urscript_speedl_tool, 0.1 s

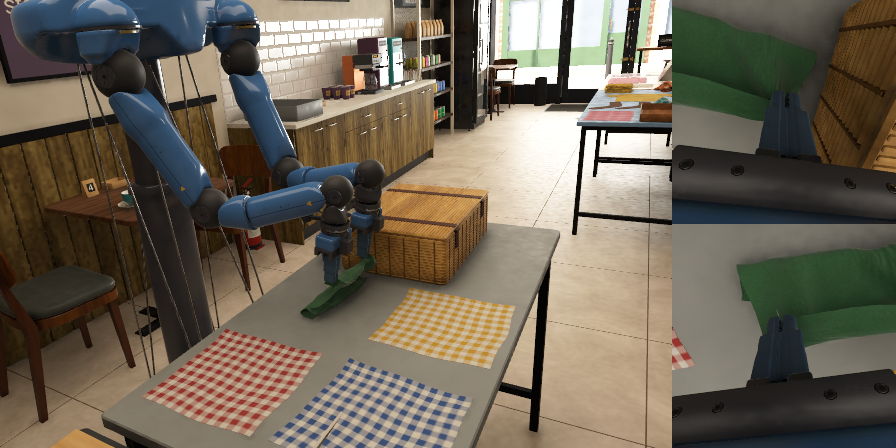R -53 554 1142, -14 99 8, 50 0 87, 2. L 33 556 1283, -13 99 8, 50 -1 87, 2. Base. Camera 1451, -3 34 94, 100 7 0

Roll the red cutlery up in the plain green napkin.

speedl(in_tool([-0.012, 0.000, 0.011, -0.01, 0.07, 0.00]), a=5) # right
rq_move(255) # right
speedl(in_tool([-0.012, 0.000, 0.011, 0.00, 0.07, 0.00]), a=5) # left
rq_move(245) # left
set_base([0.000, 0.000, 0.00])
